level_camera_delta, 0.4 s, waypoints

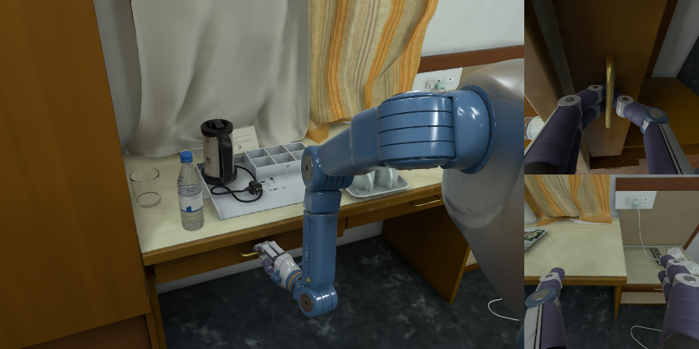R 825 548 1105, -35 36 87, 92 -4 39, 126, tips 0 -75 146, 12 74 147, -12 74 147. L -2 782 897, -57 8 82, 3 100 -8, 0, tips 0 3 142, 12 -2 144, -12 -5 145. Camera 1384, 0 51 86, 100 0 0

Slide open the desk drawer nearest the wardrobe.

R500500499500500500500t500500500i500500500m500500500 L506498485498500499501t500483490i500512494m500515492
